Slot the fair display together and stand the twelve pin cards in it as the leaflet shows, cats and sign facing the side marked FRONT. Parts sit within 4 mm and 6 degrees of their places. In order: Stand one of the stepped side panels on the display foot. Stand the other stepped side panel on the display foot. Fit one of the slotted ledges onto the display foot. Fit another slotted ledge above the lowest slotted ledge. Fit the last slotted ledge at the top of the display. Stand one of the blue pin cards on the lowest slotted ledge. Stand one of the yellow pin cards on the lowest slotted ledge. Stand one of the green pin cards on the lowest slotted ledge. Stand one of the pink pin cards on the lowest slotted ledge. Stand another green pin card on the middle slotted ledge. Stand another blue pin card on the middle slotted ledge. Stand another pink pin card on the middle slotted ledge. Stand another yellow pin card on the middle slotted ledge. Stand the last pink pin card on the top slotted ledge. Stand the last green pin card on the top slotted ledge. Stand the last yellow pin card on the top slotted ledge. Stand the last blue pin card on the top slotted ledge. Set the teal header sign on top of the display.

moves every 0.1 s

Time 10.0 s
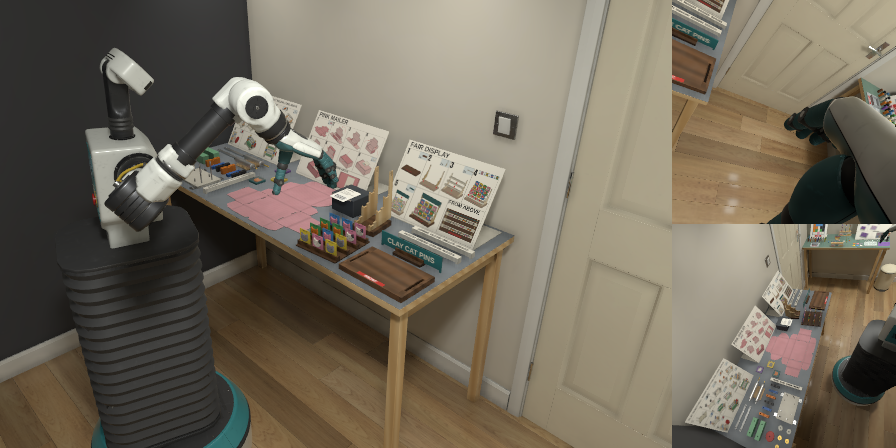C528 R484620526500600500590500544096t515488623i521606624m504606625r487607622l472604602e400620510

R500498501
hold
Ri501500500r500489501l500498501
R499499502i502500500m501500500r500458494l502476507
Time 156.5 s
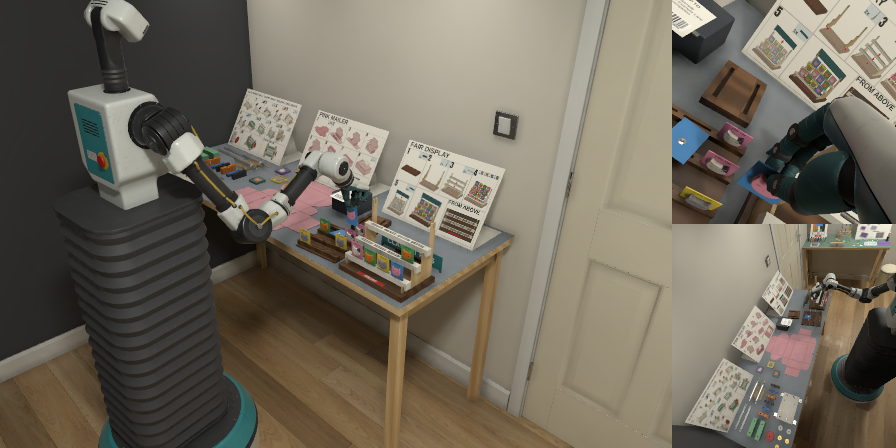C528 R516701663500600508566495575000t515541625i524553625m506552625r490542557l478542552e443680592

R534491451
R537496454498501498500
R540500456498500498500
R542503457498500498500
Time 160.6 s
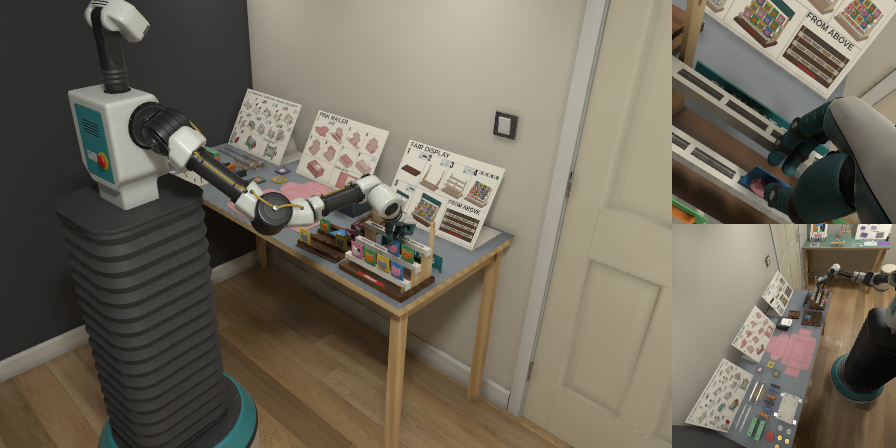C528 R546710629494599513566494575013t514533625i524561625m506561626r490541561l478540555e459662576

R491483507r500500504
R480482518
R468484529r500500502l500500501
R459487538
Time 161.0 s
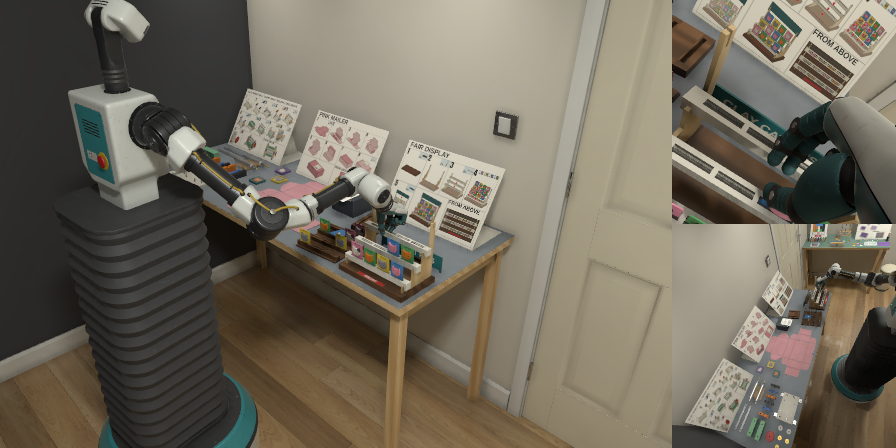C528 R538705636494599513566494575013t515533625i524561625m506561626r490541565l479539559e456663573

R457488540500499501500r500499501
R457488541r500499501
R457488541
R457489542
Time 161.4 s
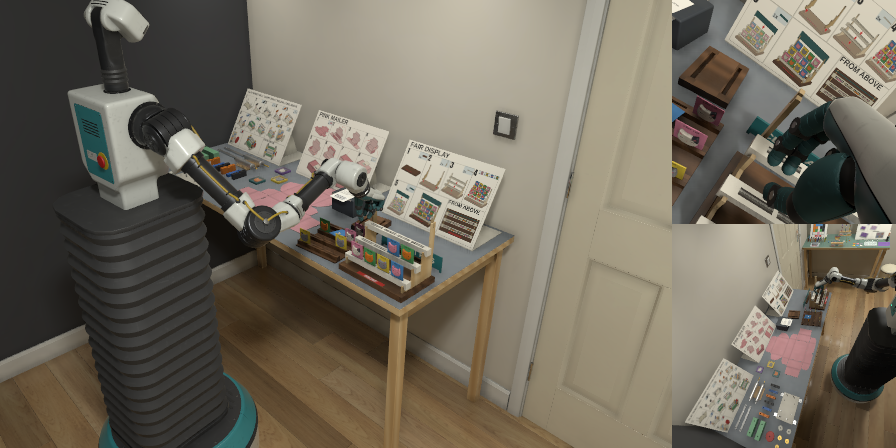C528 R522701652494599513565494575013t515533625i524561625m506561626r490540566l479539559e450671576

R461493542
R469502546
R481514547
R495528545
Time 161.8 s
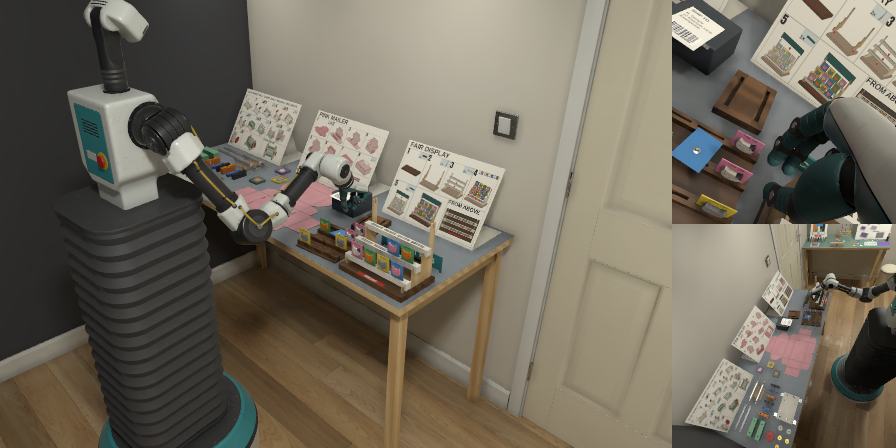C528 R512703669493599513565494575013t515533625i524561625m506561626r490540566l479539559e442681593

R506537538
R508543525
R506543513
R502535504
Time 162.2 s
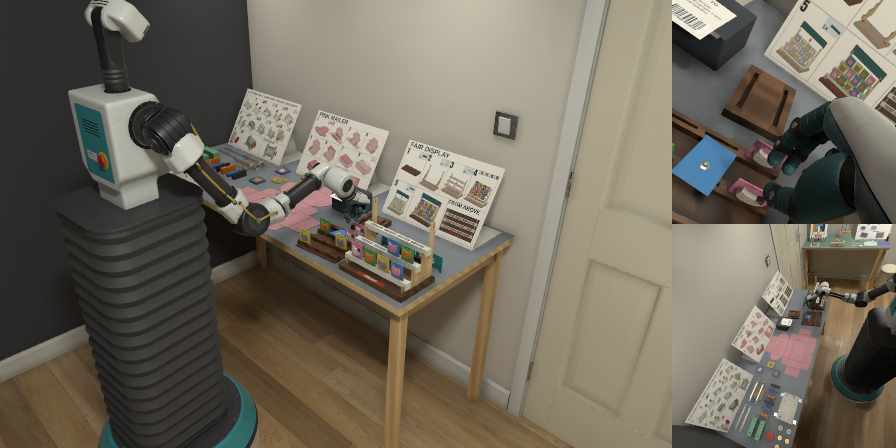C528 R515720679492599513565495576013t515533625i524561625m506561626r490540566l479539559e438682607

R500523500500500499500
R499510499
hold
R499499500500500500500
hold
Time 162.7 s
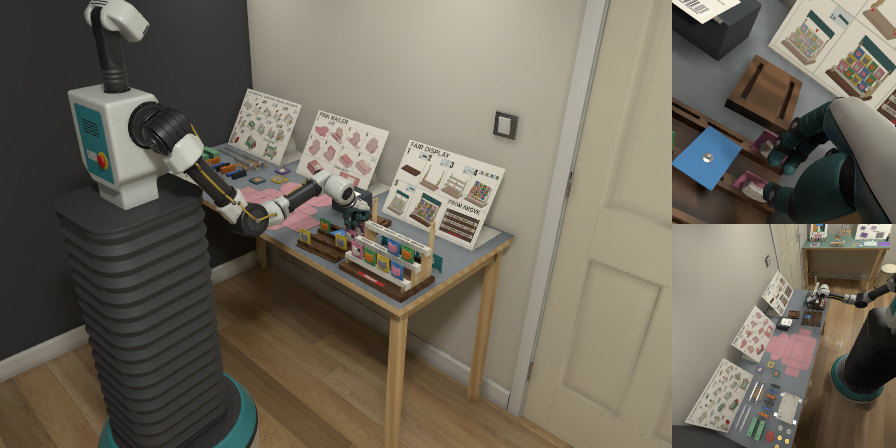C528 R515725679493599513565495576013t515533625i524561625m506561626r490540566l479539559e438682608

hold
R499501500
R498507500t500503500i500498500m500497500
R497511501t500506500i500496500m500495500
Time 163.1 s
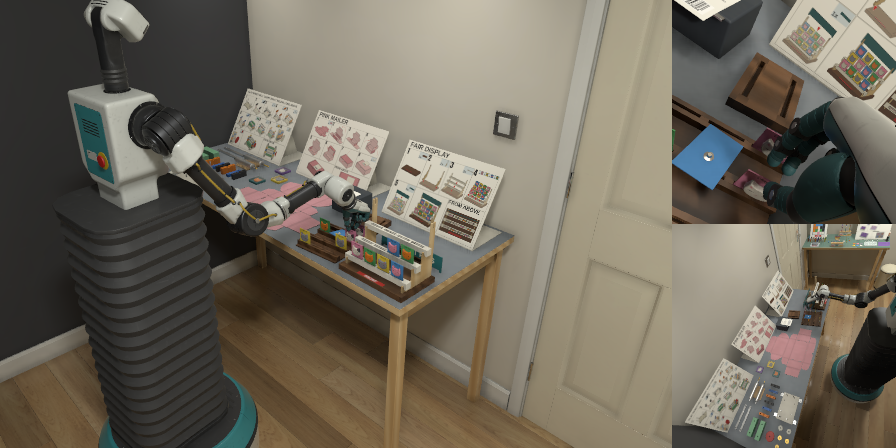C528 R515726679493599513565495576011t515534625i524560625m506560626r490540566l479539559e437682609

R497512501i500495500m501495500
R498508501t500506500i500495500m501494500
Rt500505500i500495500m500494500
Rt500505500i500495500
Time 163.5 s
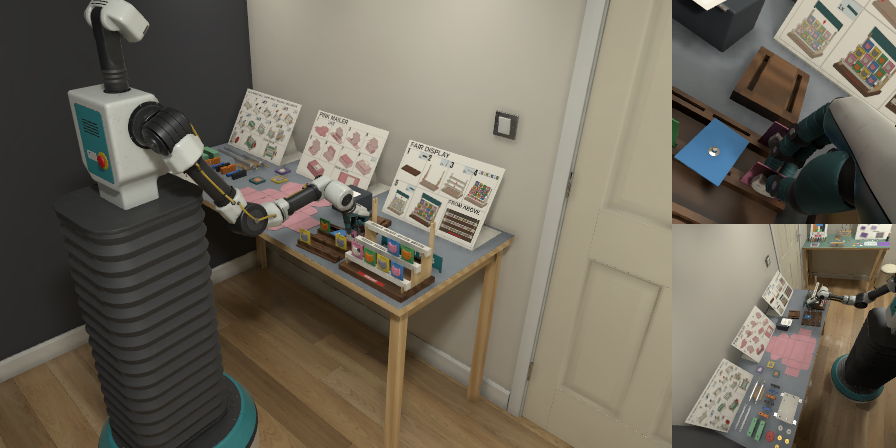C528 R514730679492599513565495576000t515540625i524554626m506553626r490540566l479539559e437682609

Rt500504498i499499499m500498498
Rt501508497i499499499m500498498r500500497l500500498
hold
Rt500508498i499496499m499496499r500500497l501500497
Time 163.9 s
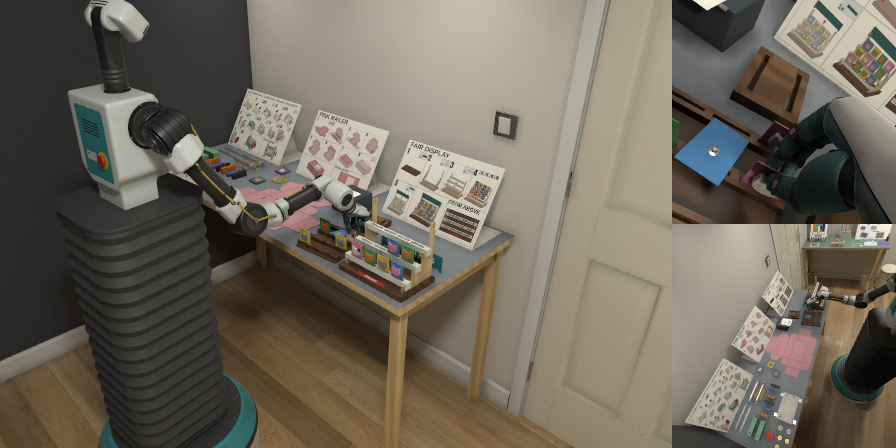C528 R514730679493599513565495576000t515541624i524554625m507554626r490540563l478539557e437682609

Rm499495498r500500497
R499496500r500500497l501501498
R499493500l500500498
R499491500r500501498l500500498
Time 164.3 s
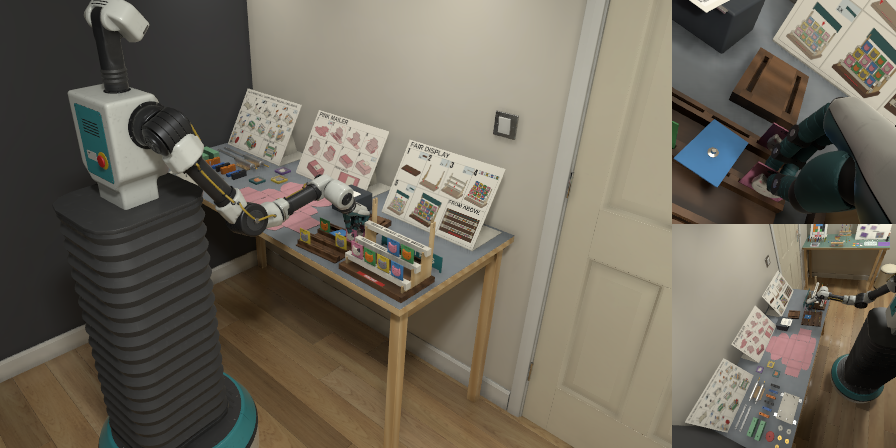C528 R514729679493599513565495576000t515541625i523554626m506553626r490540560l479540555e437682609

R499489500
R499488500
R499486500r499501499l500501499
R499486500
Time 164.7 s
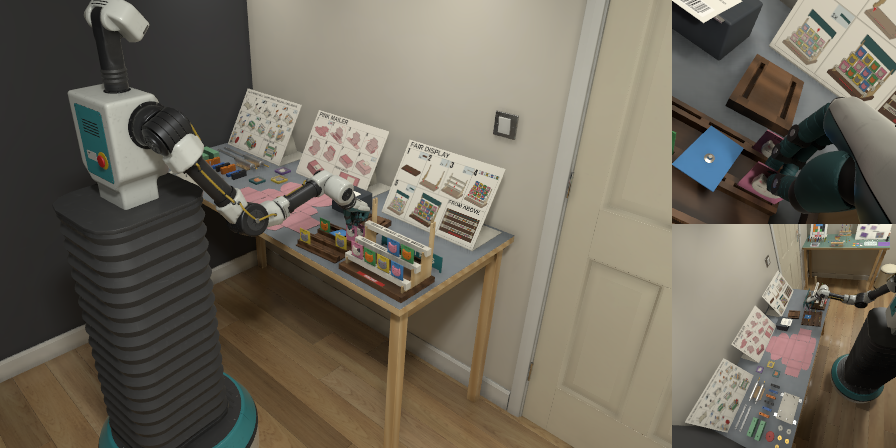C528 R515725679493599513565495576000t515541625i523554626m506553626r490541559l479540553e437682609

R498487500
hold
R498495500
hold
hold
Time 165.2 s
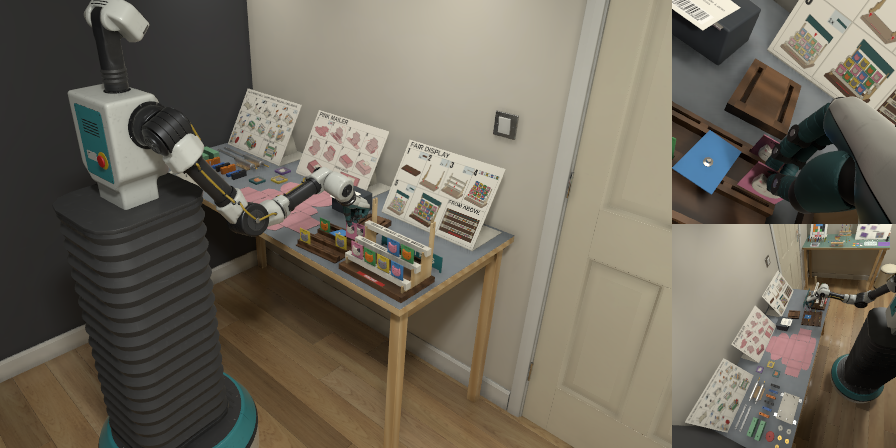C528 R514722679493599513565495576000t515541625i523554626m506553626r490541559l478541553e438682609

R499488500
R499477499t501511496i499495498m500495497r500501499l500500499
R499461496500501499500m500494497r500501498l500501499
R498453489499501499500l500501498
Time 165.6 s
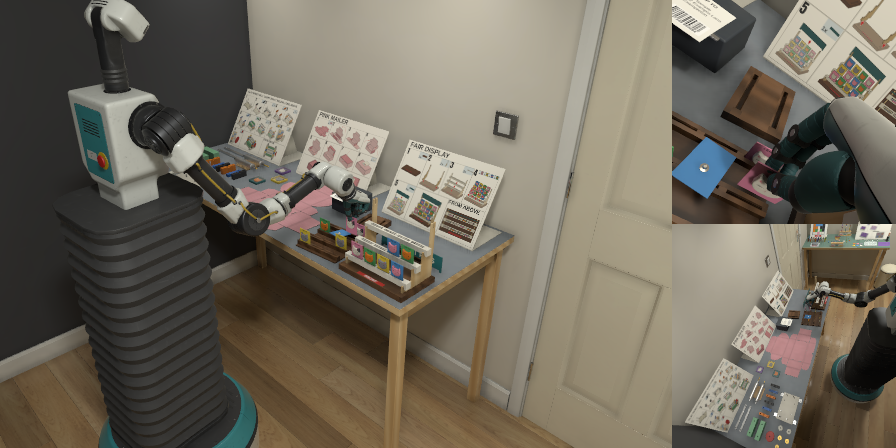C528 R515715679493599513565495576000t515541625i523553625m506553625r490542558l478541552e439681608

R496458472499501498500
R495471455498501498500
R501485444498502498500
R513492444498502498500
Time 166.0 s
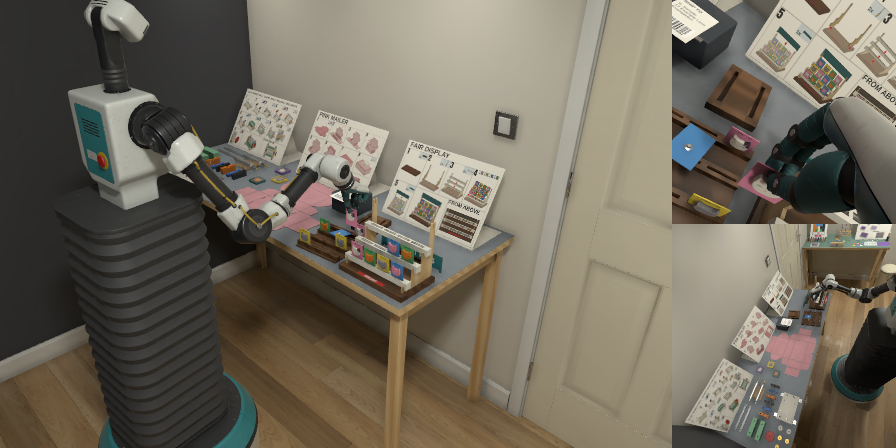C528 R514703664496599511567494574000t515541625i523553625m507553625r490542557l478542551e442680591

R528496449498503497500
R539496455498503497500
R543497462498503497500
R541499467498502497500
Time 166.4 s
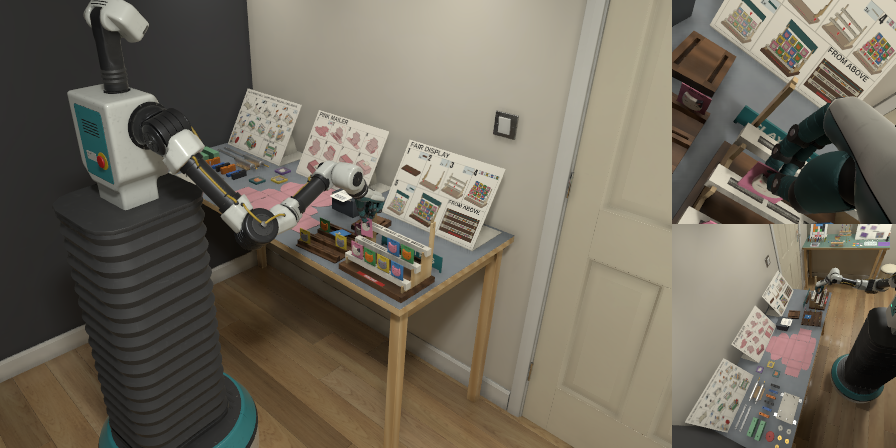C528 R527702646500600509569494572000t515541625i523553625m507553625r490542557l478542551e449672575

R529505477
R515511487
R503511495
hold
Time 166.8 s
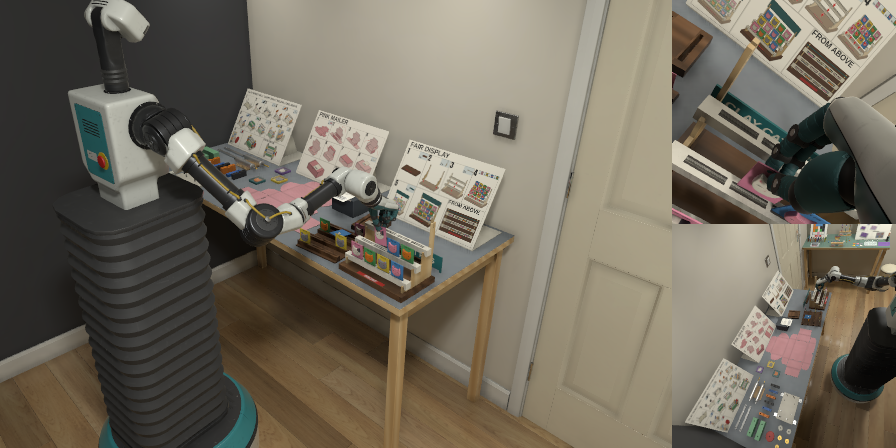C528 R536706639502600508570493572000t515541625i523553625m507553625r490542557l478542551e452669574

hold
R499498501
hold
hold
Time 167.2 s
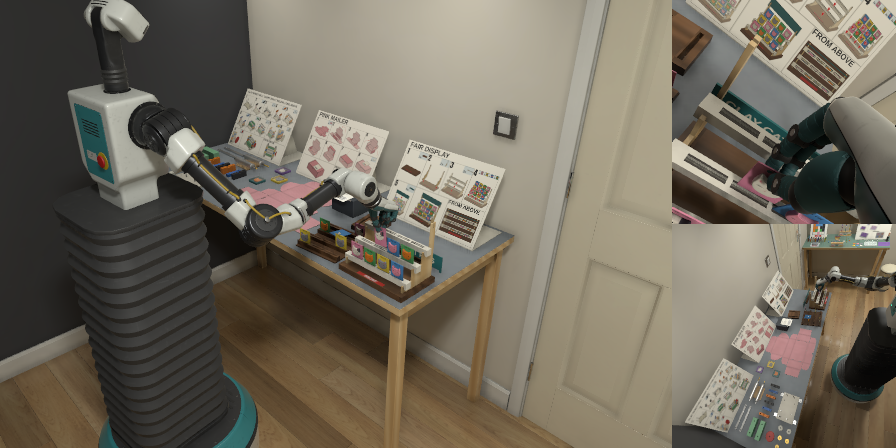C528 R536706639502600508570493571000t515541625i523553625m507553625r490542557l478542551e452669574

R499501500
R499503500
R498504500
R498503501
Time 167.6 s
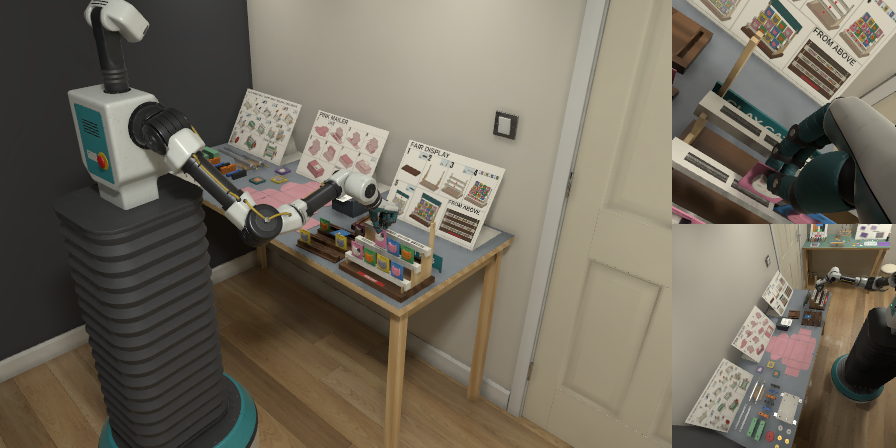C528 R536707639502600508570493571000t515541625i523553625m507553625r490542557l478542551e451669575

R497502501
R497500502
R496498502
R497498502
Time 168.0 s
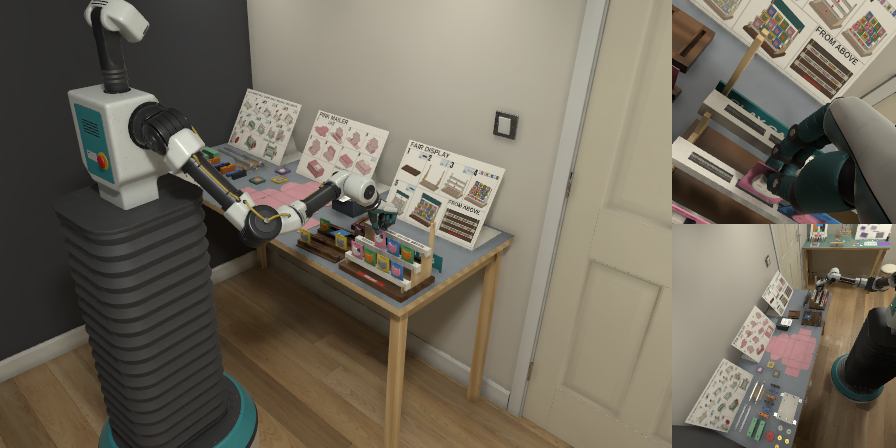C528 R535708640502600508570493571000t515541625i523553625m507553625r490542557l478542551e451670575

R499499500503500503500
R502501497505500505500
R503502496506500505500
R502504496505500504500
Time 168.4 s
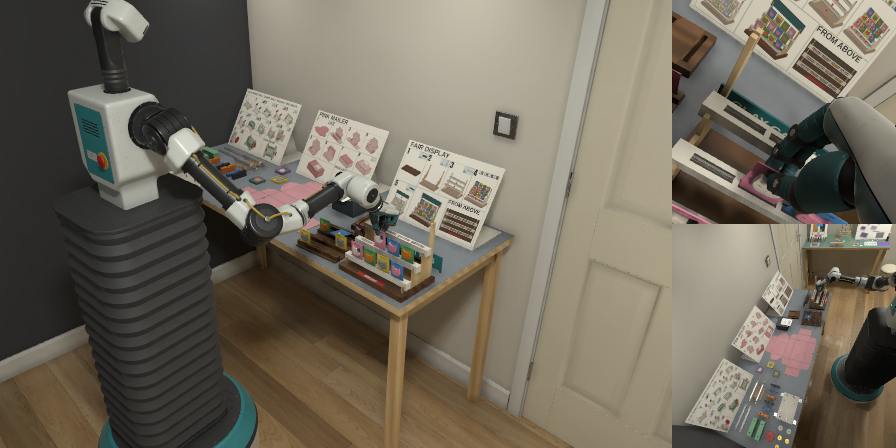C528 R536709639497599512570493571000t515541625i523553625m507553625r490542557l478542551e452669574

R501504497504500503500
R501503498502500502500
R500501499501500501500
hold
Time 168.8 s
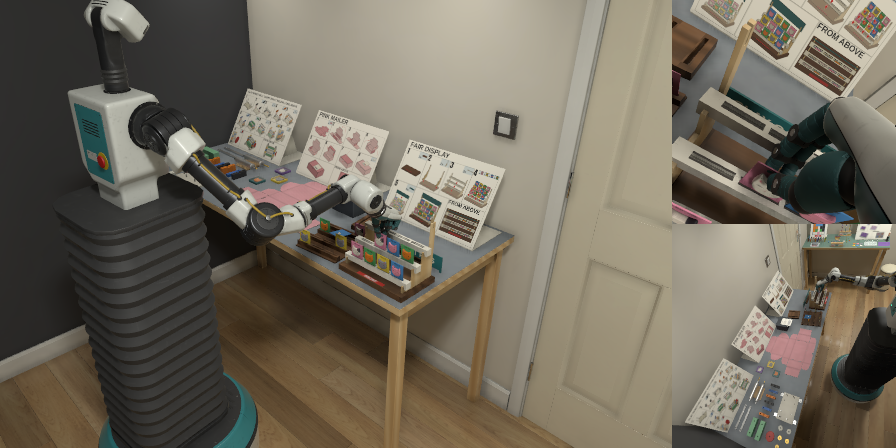C528 R536711638494599516570493571000t515541625i523553625m507553625r490542557l478542551e453668574

R499499500
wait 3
R499498500t501508497i499496498m499496498r500501499
Rt500503499i500499499m500499499r500500499
R499497500t500499500i500501500m500501500r500499500
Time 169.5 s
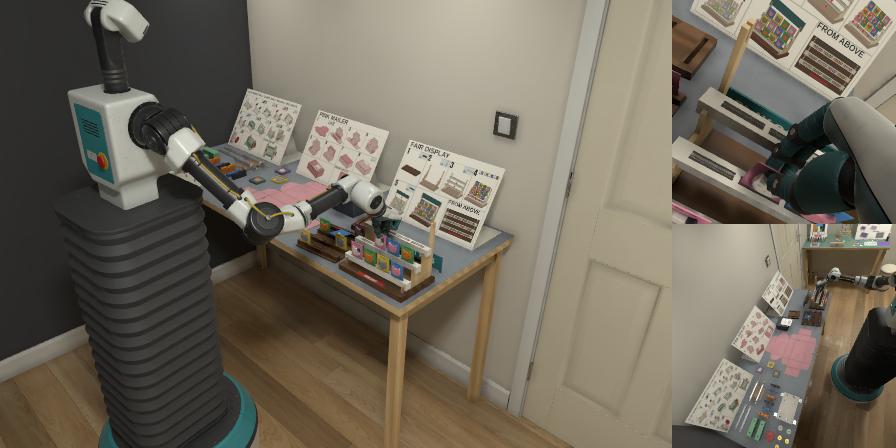C528 R536711638494598516570493571000t515541625i523554625m506553625r490543556l478542551e453668574

Rt500497500i500503500m500503500r500500501
Rt500495500i500505500m500505500
Rt500492500i500507500m500507500r500498503l501498504
Rt500494500i500505500r500498506l500499503
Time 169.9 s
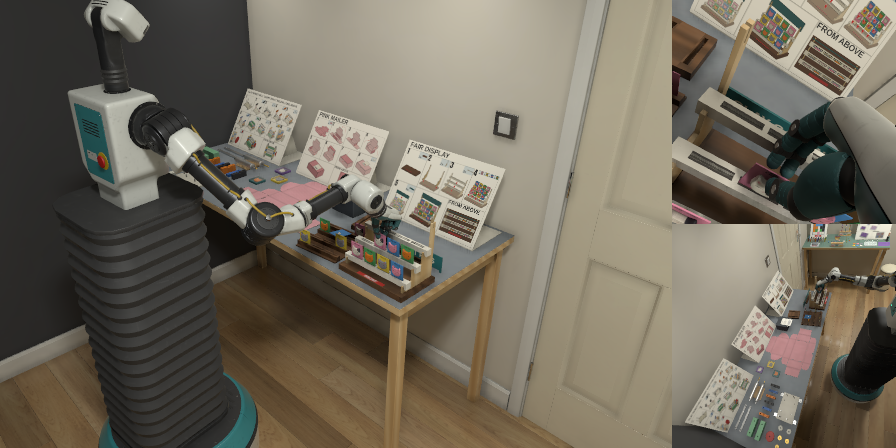C528 R537711638494599516570493571008t515536625i523559625m507559625r490542558l478541552e453668574

R498496501i500502500l501498505
R498489500r500499503l500500503
R496483503r500500502l500500503
R489482510500499500500r500500502l500500502
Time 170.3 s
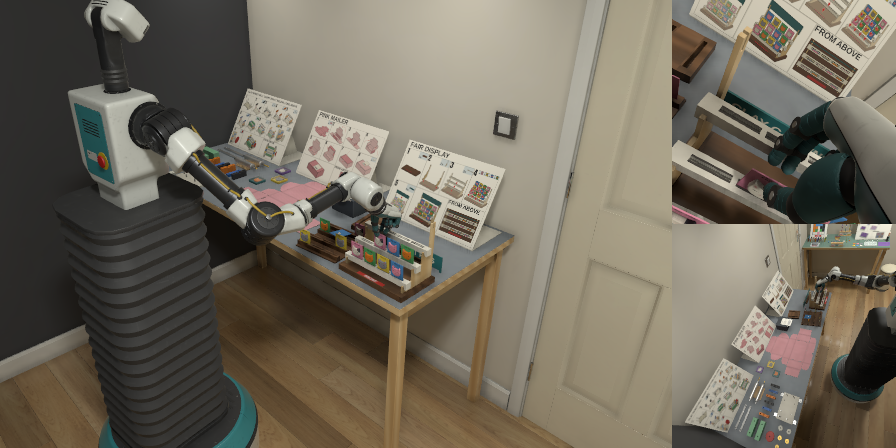C528 R536708639494599516570493571014t515532625i523561625m507562626r490540563l478540557e453667573

R479489520499498500500r500500502
R469500529499498500500r500500502l500500501
R463511536499498500500l500500501
R461516538499498500500
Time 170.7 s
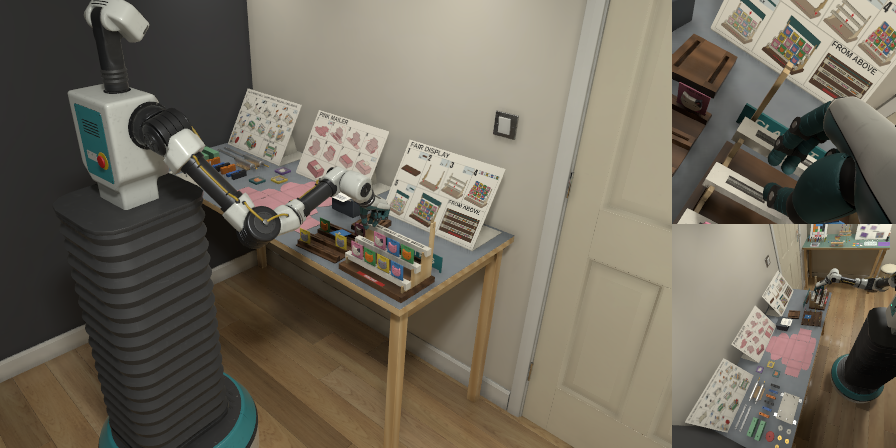C528 R526708648494599515569493572014t515532625i523561625m507562626r490540565l478540558e449672576

R461516539499497500500
R461515538
R463516536499498500500l501499501
R469521530499498500500
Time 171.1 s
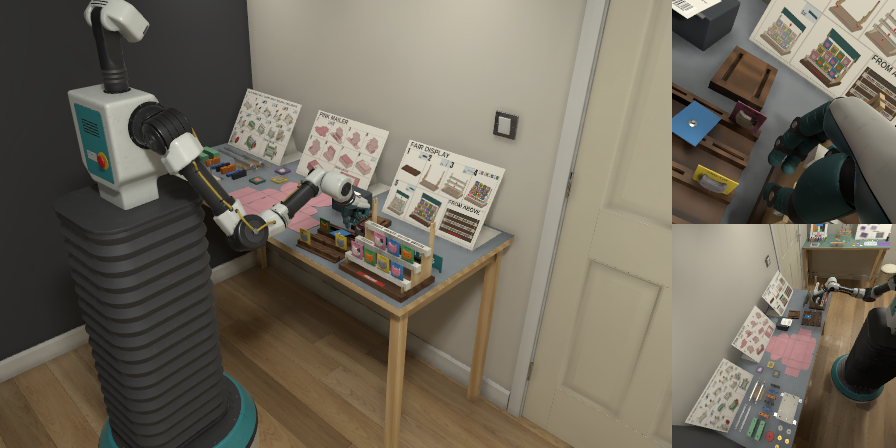C528 R512714663493599514566494574014t515532625i523561625m507562626r490540566l478539559e438683588

R478524522499498500500
R488523511
R494518504
R498509500
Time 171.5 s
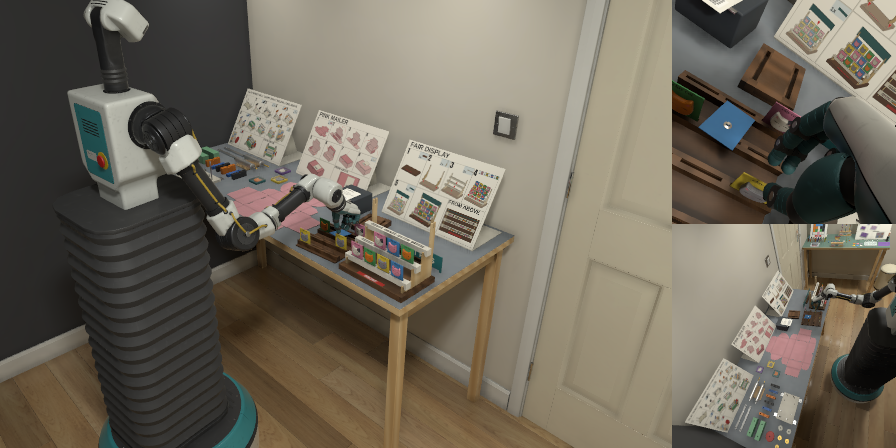C528 R506723669493599513565495576014t515532625i523561625m507562626r490540566l479539560e432687595

hold
hold
R499503501
R498509501t500506500i500496500m500494500
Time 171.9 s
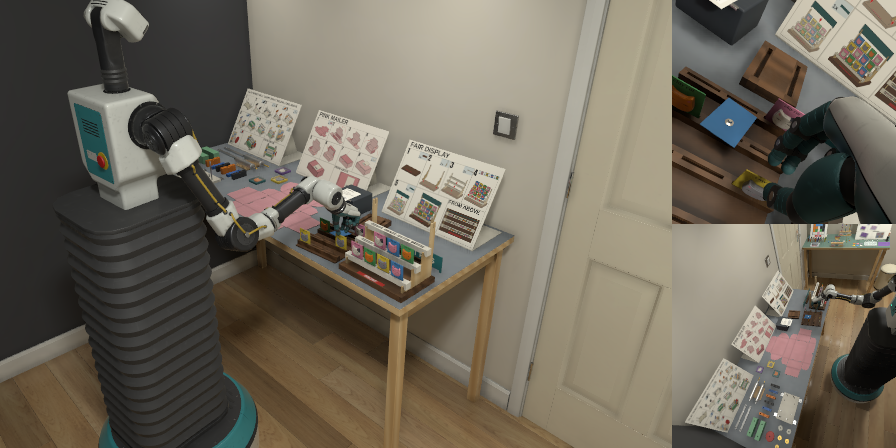C528 R506725669493599513565495576014t515532625i523561625m507562626r490540566l479539560e432687595

R498512501
R498512501t500506500i500496500m500494500
Rt500505499i500496500m500494499
R499502501t500505500i500496500m500495500
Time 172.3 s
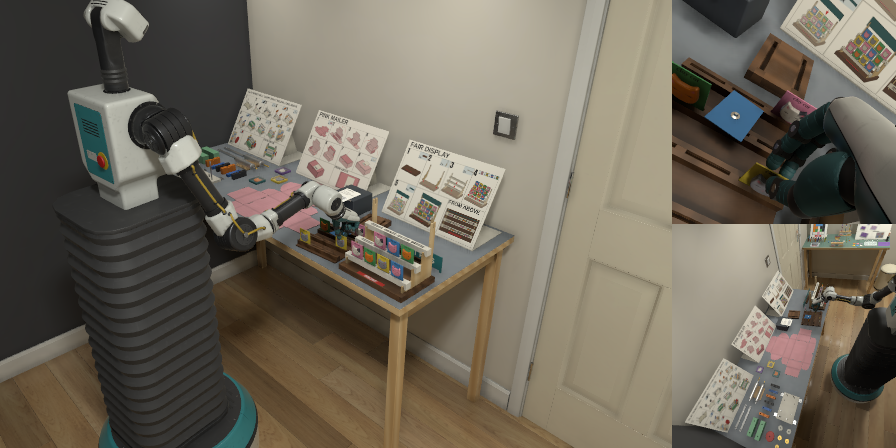C528 R506730669493599513565495576001t515539625i524556625m507554626r490540566l479539560e431687596

Rt500504500i500495500
Rt500501499i500498500m499499499
Rt500506498i499499499m499497498r500500499l500501499
Rt501508497i499499499m499496498r500500497l500500497
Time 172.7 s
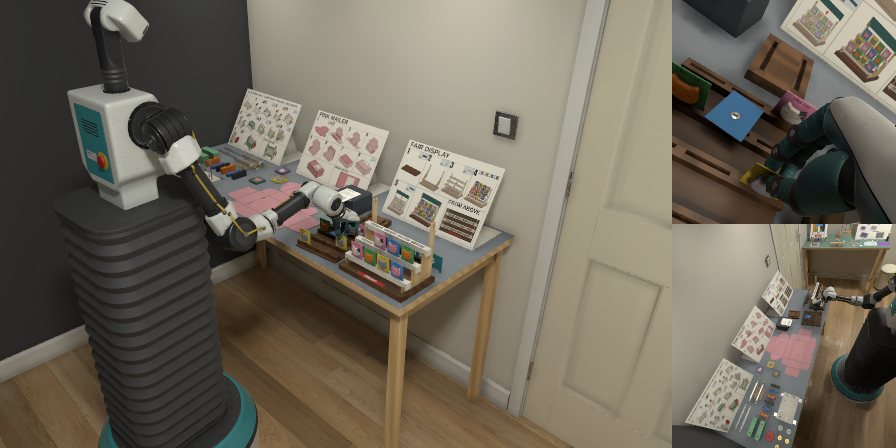C528 R506730669493599513565495576000t515540625i524553625m506553626r490540566l479539559e431687596

Ri500498499
R499497500m500495498r500500497l501500497
R498495499r500500497
R498493499l501501498
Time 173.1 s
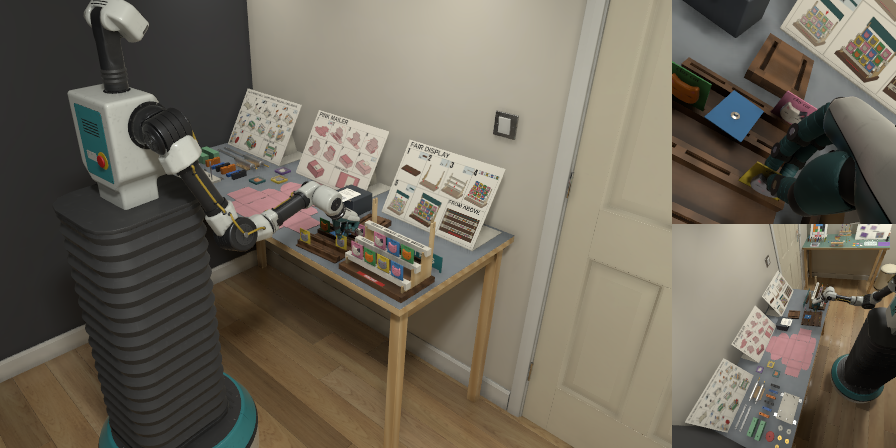C528 R506729669493599513565495576000t515541624i524554625m506553626r490540562l479539556e431687596

R498491499
R499490500i499498499r500501498l500501498
R499488500
R499486501
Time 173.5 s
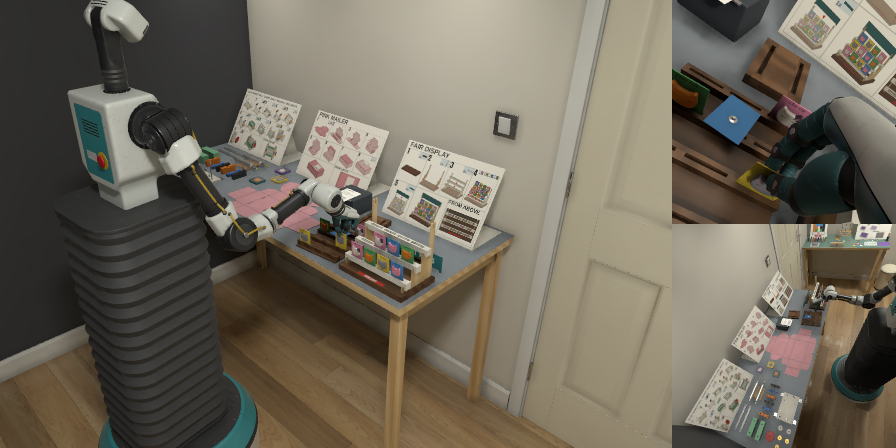C528 R506726669493599513565495576000t515541624i524554625m506553626r490541559l479540554e431687595

R499485500r499501499
R499488501
R499493500
hold
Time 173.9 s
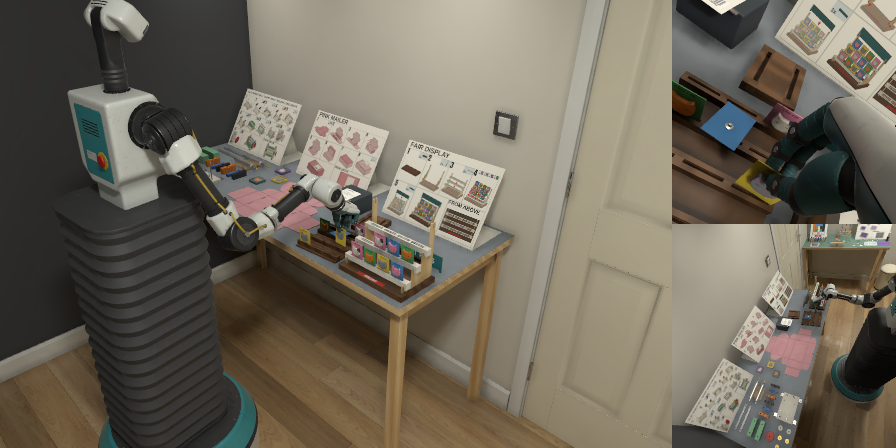C528 R506722669493599513565495576000t515541624i524554625m506552626r490541559l479541553e432687595

hold
hold
R499490500t500509497i499496499m500495498r500501499l500501499
R501482498500500499500t500510496i499495498m499495497r500501498
R507471493499500498500l500501498
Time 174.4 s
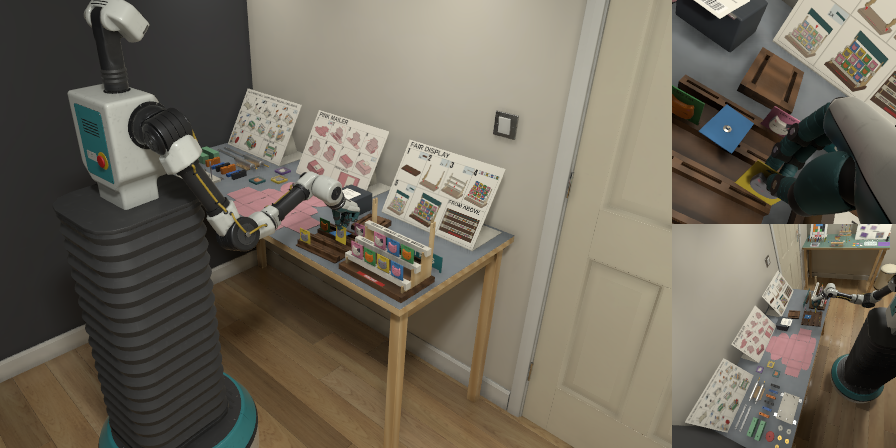C528 R506719669493599513565495576000t515541624i523554625m507552626r490542558l478541553e433686594

R514467485497500497500r500501498
R523465478497500496500
R529467472497500495500
R532469469497500495500
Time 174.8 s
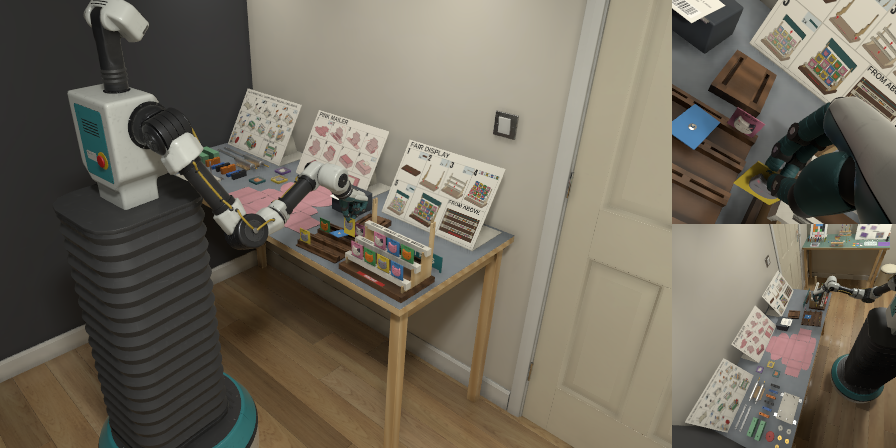C528 R514707661498600509565494576000t515541624i524554625m506552625r490543556l478542551e441681588

R531472469496500496500
R525484474497500496500
R518498481497500496500
R509511490
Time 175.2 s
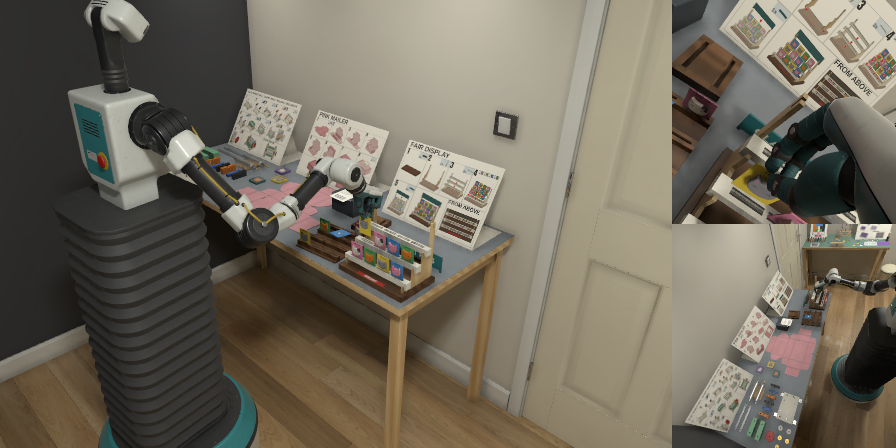C528 R525701650504600505565494576000t515541624i524554625m506552625r490543556l478542551e448674580

R503513497
R499510500
hold
hold
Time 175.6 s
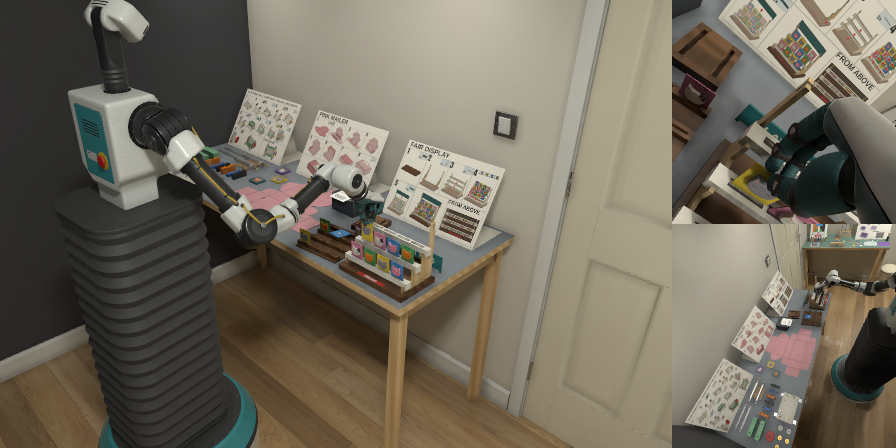C528 R526706649504600504564494576000t515541624i524554625m506552625r490543556l478542551e447675580

hold
R499499501499502498500
R499499502497504496500
R498500502498503496500
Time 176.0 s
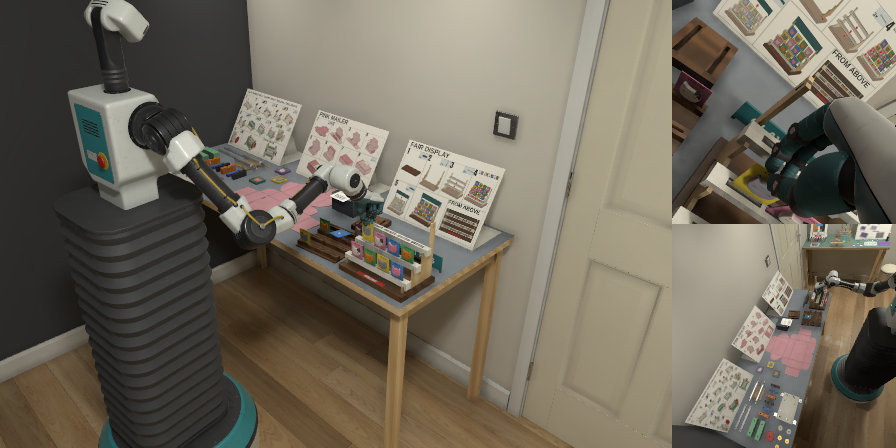C528 R526706650507600502567493574000t515541624i524554625m506552625r490543556l478542551e446676581

R498501502
R499502500500500499500
R499503500
R498501501
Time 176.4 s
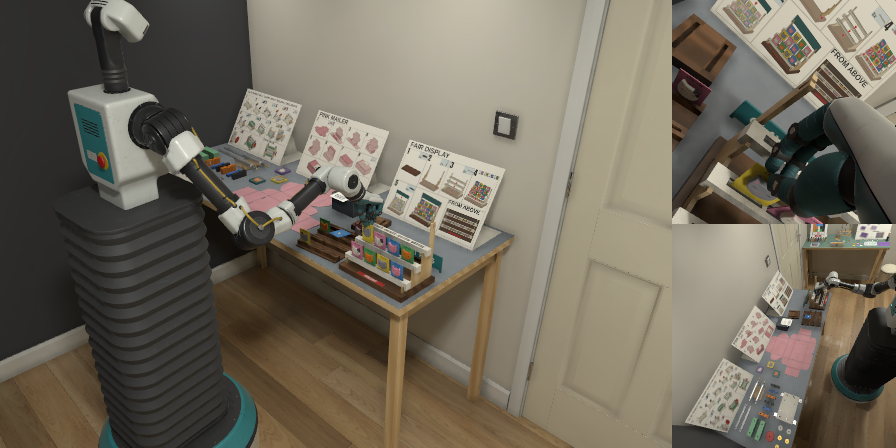C528 R526707650509600502567493574000t515541624i524553625m506552625r490543556l478542551e445677582

R496500502
R496498503
R496499502
R499499500502500503500
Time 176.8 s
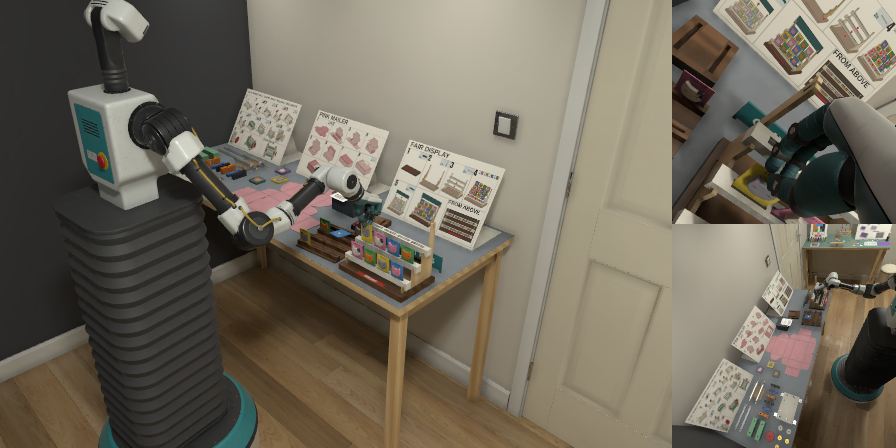C528 R525708651509600502567493574000t515541624i524553625m506552625r490543556l478542551e444678583

R502500497505500505500
R504502495506500505500
R503504495505500504500
R501504497504500503500
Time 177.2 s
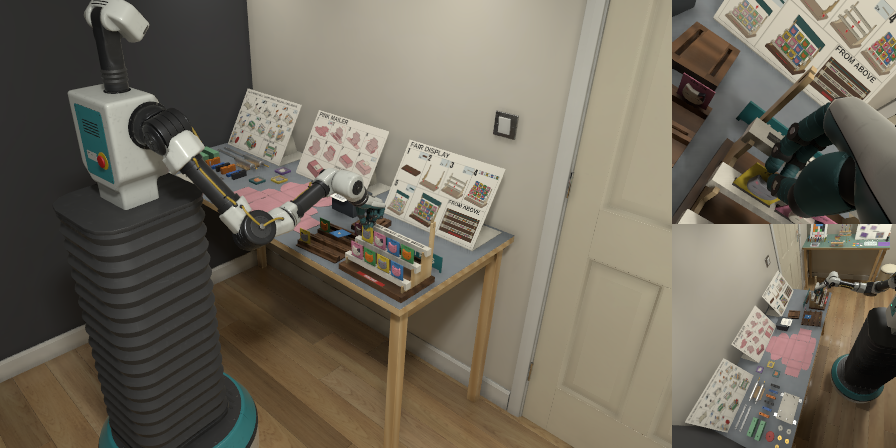C528 R527709649502600509567492574000t515541624i524553625m506552625r490543556l478542551e446676579

R501503498503500502500
R500502499
R499501500500500501500
R499501500t499509497
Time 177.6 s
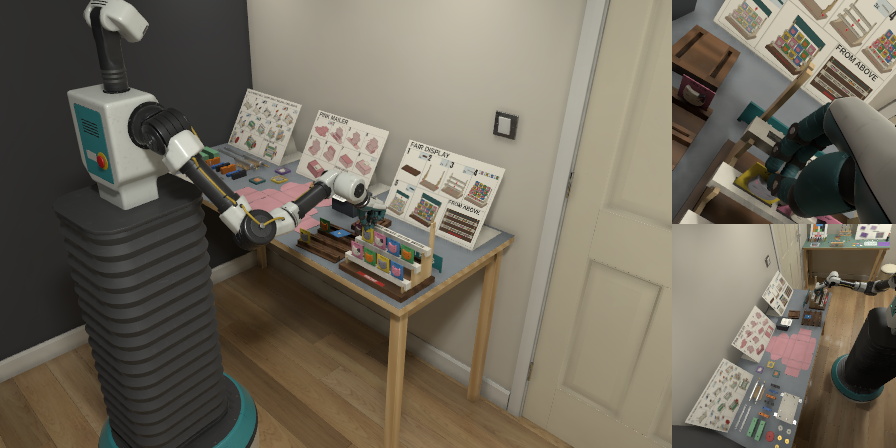C528 R527710649501599511567492573000t515541624i524554625m506552625r490543556l478542551e447675578

hold
hold
R499500500t500505499i499498500m500497499
Rt501500500i500501500m500500501
Rt500498500i500502500m500502500
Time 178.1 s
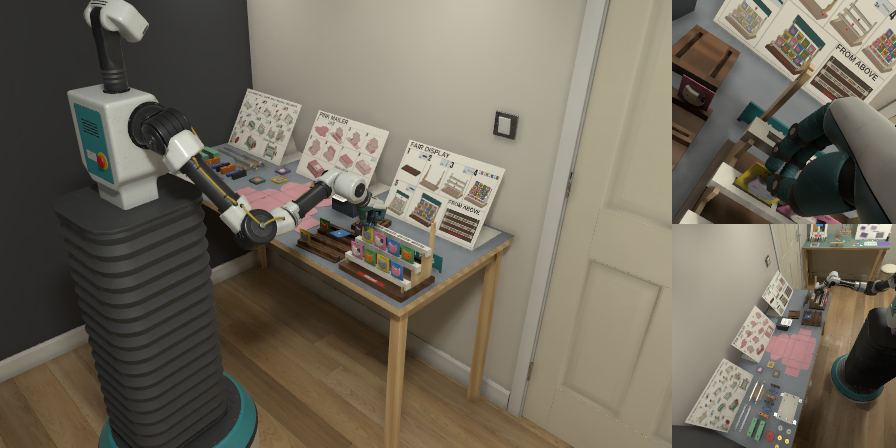C528 R527710649500599511567492573000t515540624i523554625m506553626r490543556l478542551e447675579

Rt500496500i500504500m500504500
R498499501t500494500i500507500m500508499r500499502l500499501
Rt500494500i500505500r500499504l500500503
Rl500499504
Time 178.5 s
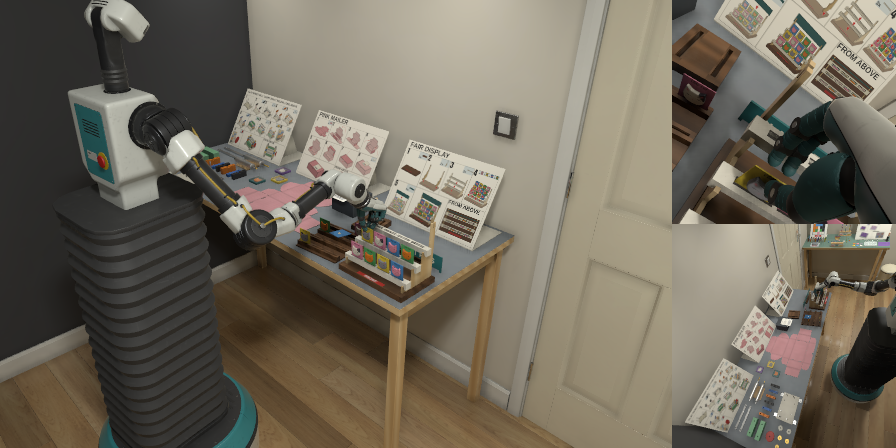C528 R527710649500599510567492573012t515534624i523561625m506560625r490542559l478541553e447675579

Rr500499506l501497504
R499497500l501498504
R497491501m501500500r500499505l501499504
R494485504499500499500r500500502
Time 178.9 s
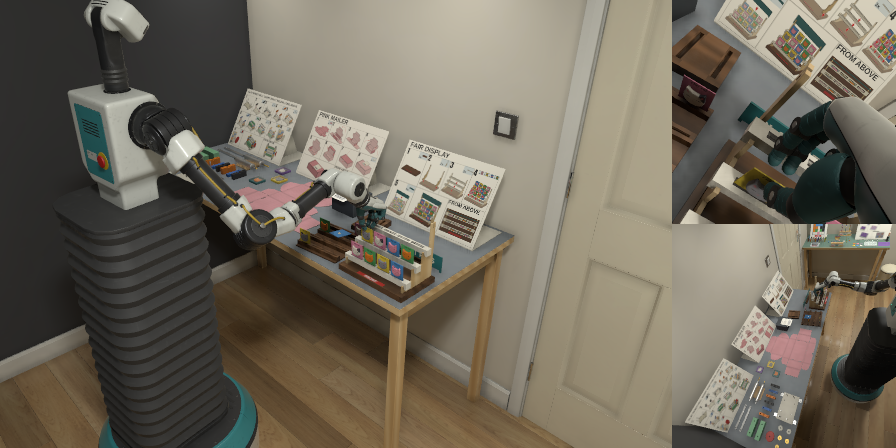C528 R527709649500599510567492574013t515533624i523561625m506561625r490540565l479539558e447675578

R482484515497500497500r500500502
R469489526494500494500
R460494537492500492500
R460498542491500491500
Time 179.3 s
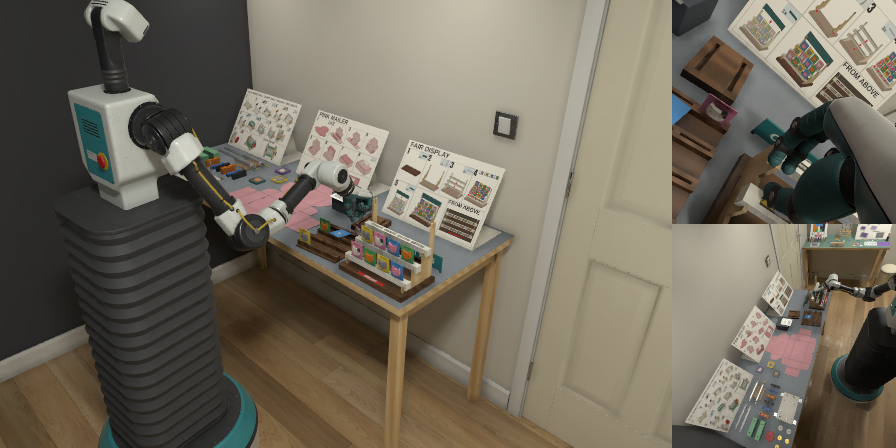C528 R516705659508600503567492574013t515533624i523561625m507561625r490541566l479539559e440681587

R473506547490500490500
R489516549490500490500
R508523549490500490500
R520527544490500491500
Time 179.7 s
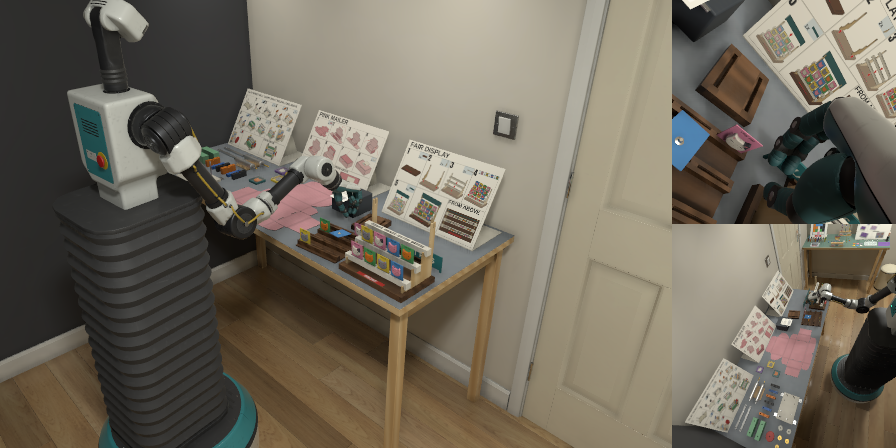C528 R514712677520597490566494575013t515533624i523561625m507561625r490541566l479539559e428686613

R526528539491499491500
R524527533493499492500
R517524523496500494500
R509519511498500497500
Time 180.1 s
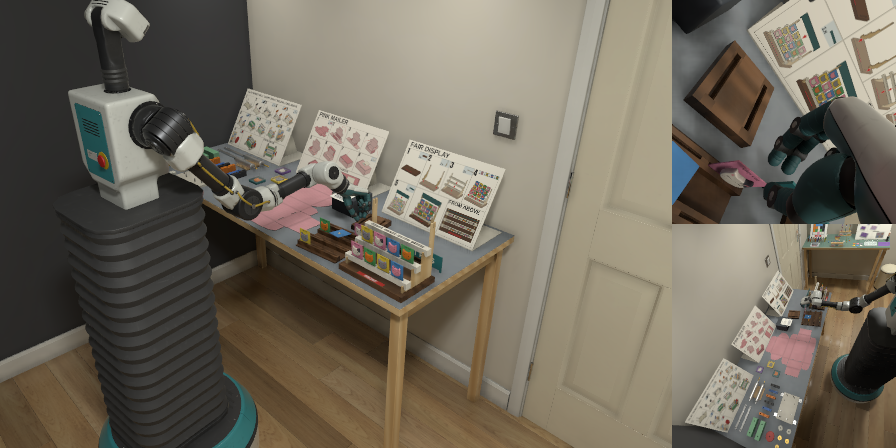C528 R522722688528594481565495576013t515533624i523561625m507561625r490541566l479539559e431679629

R503512502
hold
hold
hold
hold
